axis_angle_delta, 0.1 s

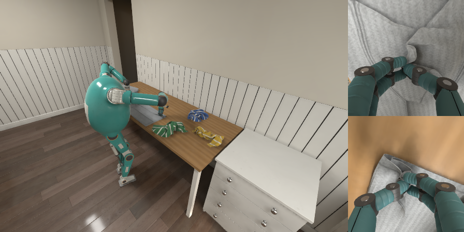R 459 -105 836, -1 -1 -100, -79 -62 1, 0, tips 0 -4 142, 12 4 144, -12 8 145. L 250 361 851, 1 0 -100, 100 0 1, 0, tips 0 5 142, 12 -7 144, -12 -5 144. Base. Camera -194 -1309 1666, 48 70 -52, 84 -54 5

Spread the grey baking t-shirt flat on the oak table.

right position: 0.0 0.0 -0.4; rotation: 0.00 0.00 1.00 2.5; thumb: 0.0 2.0 -1.3; index: 0.0 -1.6 -0.9; middle: 0.0 -1.9 -1.0
left position: -0.1 0.1 -1.4; rotation: 0.00 0.00 -1.00 0.5; thumb: 0.0 -2.2 -1.4; index: 0.0 1.9 -1.0; middle: 0.0 1.8 -1.0
base: 0.0 0.0 0.0
